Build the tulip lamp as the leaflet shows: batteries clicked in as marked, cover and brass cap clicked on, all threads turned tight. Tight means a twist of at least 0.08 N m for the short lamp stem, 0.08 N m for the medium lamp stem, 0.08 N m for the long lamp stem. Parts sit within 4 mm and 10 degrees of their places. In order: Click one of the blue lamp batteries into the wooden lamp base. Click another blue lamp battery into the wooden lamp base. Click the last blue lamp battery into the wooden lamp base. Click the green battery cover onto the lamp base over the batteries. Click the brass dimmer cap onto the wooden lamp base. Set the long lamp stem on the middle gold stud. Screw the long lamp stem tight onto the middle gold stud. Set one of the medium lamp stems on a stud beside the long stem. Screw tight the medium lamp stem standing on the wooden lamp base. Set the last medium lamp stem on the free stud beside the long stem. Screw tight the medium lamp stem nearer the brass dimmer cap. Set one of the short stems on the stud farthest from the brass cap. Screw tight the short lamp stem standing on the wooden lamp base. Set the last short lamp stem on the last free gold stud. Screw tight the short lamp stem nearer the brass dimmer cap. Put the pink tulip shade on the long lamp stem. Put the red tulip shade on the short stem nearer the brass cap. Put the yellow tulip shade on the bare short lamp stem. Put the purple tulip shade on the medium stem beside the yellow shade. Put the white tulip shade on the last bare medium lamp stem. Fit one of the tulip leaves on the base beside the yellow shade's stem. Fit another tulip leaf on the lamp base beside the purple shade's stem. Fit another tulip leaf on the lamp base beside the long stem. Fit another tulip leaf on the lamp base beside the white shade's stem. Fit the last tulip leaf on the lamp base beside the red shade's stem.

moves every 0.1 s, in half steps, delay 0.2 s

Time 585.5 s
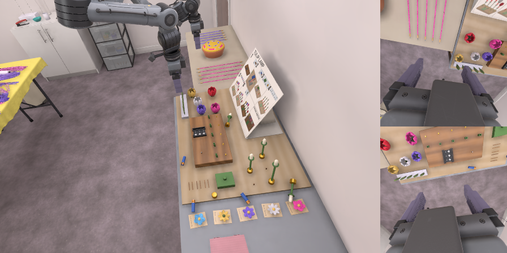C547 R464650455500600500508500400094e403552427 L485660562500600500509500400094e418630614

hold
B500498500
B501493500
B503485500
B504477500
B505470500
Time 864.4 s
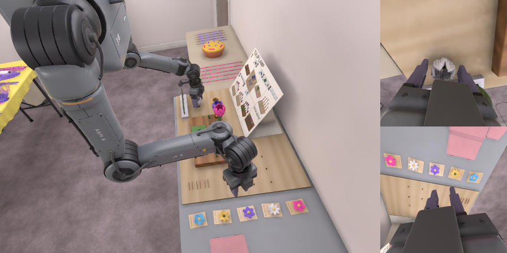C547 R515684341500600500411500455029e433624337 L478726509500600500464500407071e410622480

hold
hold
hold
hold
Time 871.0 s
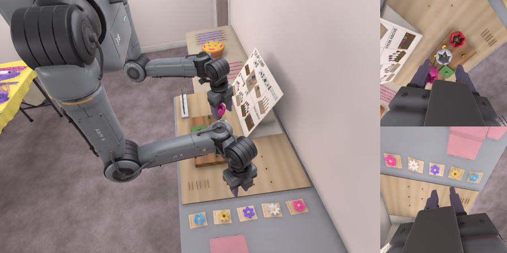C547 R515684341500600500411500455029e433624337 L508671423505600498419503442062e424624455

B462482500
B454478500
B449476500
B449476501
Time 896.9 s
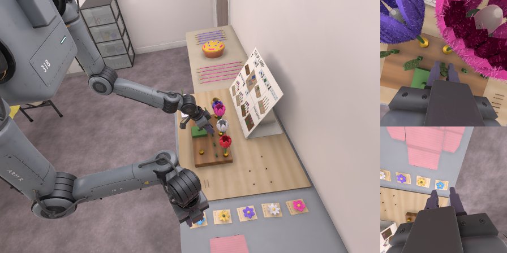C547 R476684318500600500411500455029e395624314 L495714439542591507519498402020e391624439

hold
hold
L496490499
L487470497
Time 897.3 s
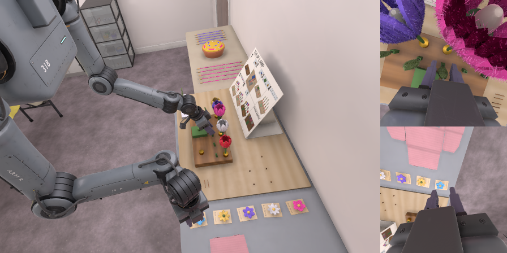C547 R476684318500600500411500455029e395624314 L495714439542591507519498402034e391624439

L478448496
L475428496502500501500
L472428516502502504496
L466440547503502510500
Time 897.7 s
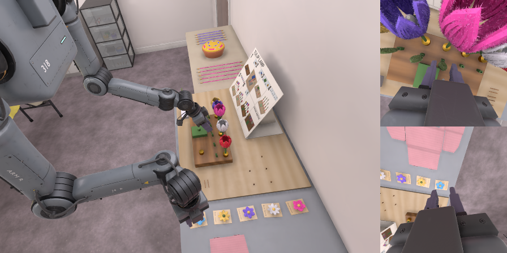C547 R476684318500600500411500455029e395624314 L492705439542591507519498402034e386624440

L459466579503502512500
L451494599504504511500
L447512608503504510500
L446516610501502508500
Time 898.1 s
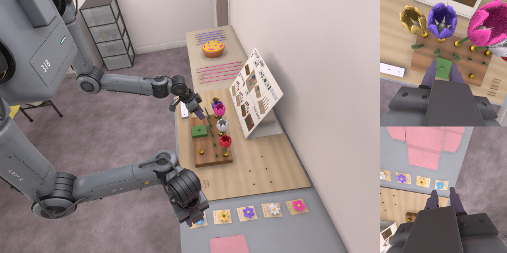C547 R476684318500600500411500455029e395624314 L484694451536593508517502402033e377624444

L446516610500502507500
L447516608498504506500
L447516608498504506500e513502500
L449516609498504506500
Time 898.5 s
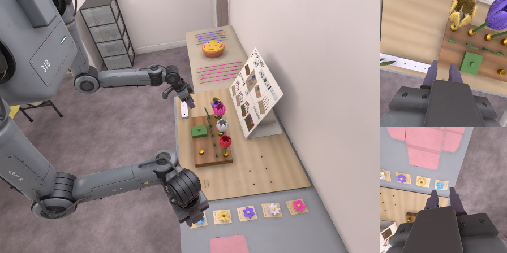C547 R476684318500600500411500455029e395624314 L471698476530595508515503401030e372623444

L447516608498504506500
L447514611498504503500
L451512603496504502500
L458512591
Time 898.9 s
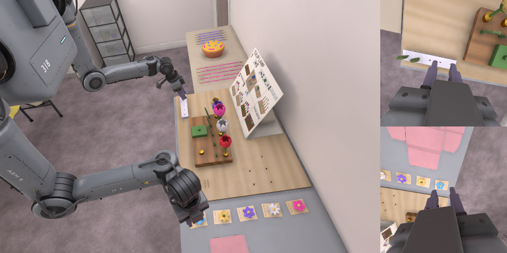C547 R476684318500600500411500455029e395624314 L460702500526596505511502401030e376623447

L472516566499502502500
L486520535
L497518513
L500510503
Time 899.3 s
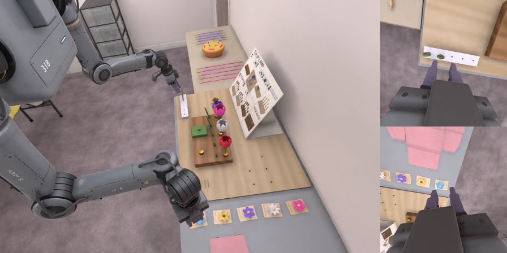C547 R476684318500600500411500455029e395624314 L452705518526597502509500400030e380622458

hold
hold
hold
hold
L506514502
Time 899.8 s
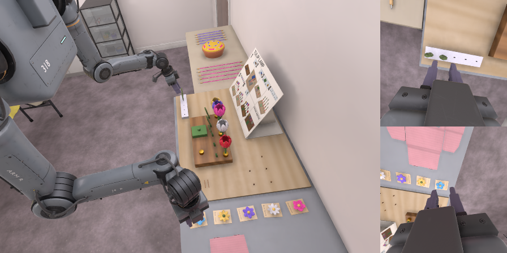C547 R476684318500600500411500455029e395624314 L451707518526597502509500400030e380622460

L512530504
L515540504
L513546503
L510542503
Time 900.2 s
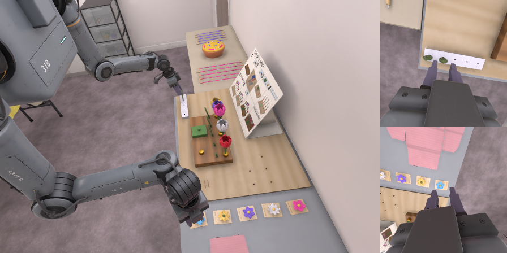C547 R476684318500600500411500455029e395624314 L453711519526597502509500400030e382622462

L509532502
L507524500
L504520498
L500510500
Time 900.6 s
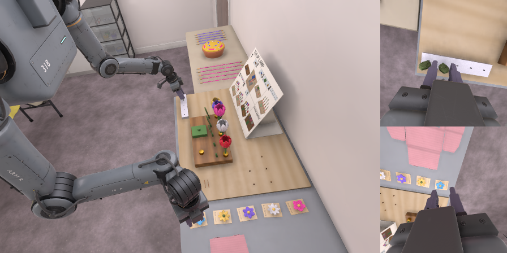C547 R476684318500600500411500455029e395624314 L456720519526597502509500400030e387620466

hold
hold
L500500500500500500489
hold
hold
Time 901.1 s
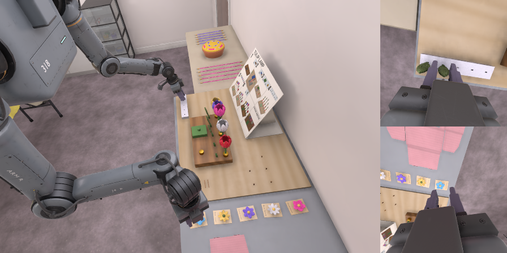C547 R476684318500600500411500455029e395624314 L456722519526597502509500400030e388620467

hold
hold
hold
hold
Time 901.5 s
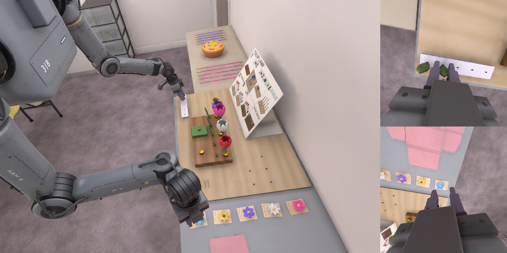C547 R476684318500600500411500455029e395624314 L456722519526597502509500400021e388620467

hold
L503480500
L502456497
L502440484
L501436463501500498500
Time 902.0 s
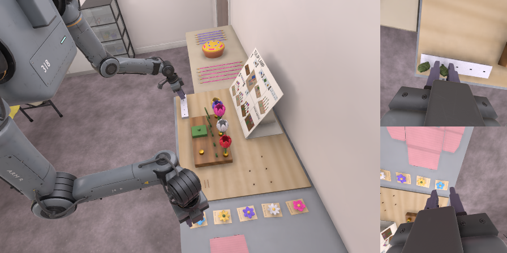C547 R476684318500600500411500455029e395624314 L456718519526597502509500400021e387620466

L505450428e464514429
L508468398501500498500e459510418
L512476383502500497500
L510476382502500497500
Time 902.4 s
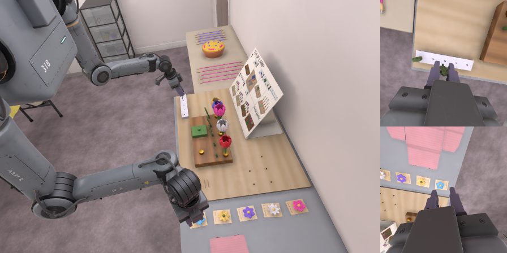C547 R476684318500600500411500455029e395624314 L457705505527596504509501400021e377623451

L511476385501500496500
L516478384501500496500
L525484386502500497500
L534488387501500496500
